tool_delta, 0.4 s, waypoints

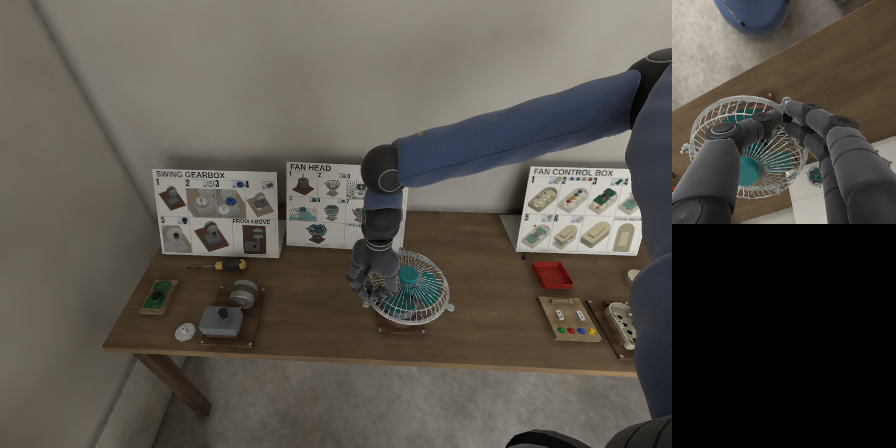R 86 690 454, -1 100 0, -85 -1 53, 1, tips 0 -13 176, 15 10 178, -15 11 178. Base. Camera 889, 0 71 71, 100 0 0

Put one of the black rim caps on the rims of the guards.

R506501508500500500499t500504498i500498499m500498500 B500500500
